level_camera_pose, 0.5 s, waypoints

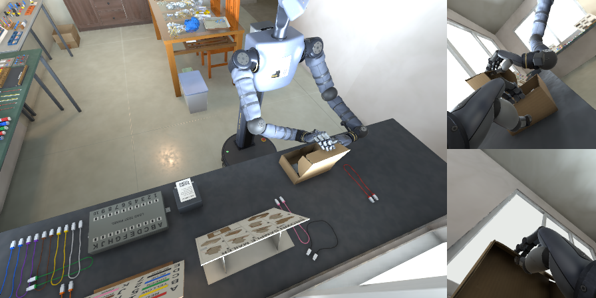R 552 793 612, 39 0 -92, 0 -100 1, 0, tips 16 38 124, 25 50 125, 5 51 124, -13 50 122, -27 51 108. L 626 942 719, -61 73 -29, 68 68 28, 39, tips 15 -20 125, 21 -73 125, 4 -75 125, -12 -75 122, -28 -77 109. Base. Camera 1012, 2 80 60, 100 -2 0
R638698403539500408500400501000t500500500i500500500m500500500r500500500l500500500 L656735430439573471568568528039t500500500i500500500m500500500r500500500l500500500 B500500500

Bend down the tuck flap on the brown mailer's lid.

R637697406539504408502400496008t499495500i490506500m500506500r500506500l500505500 L656742430442577475570564532025i501506499m501526493
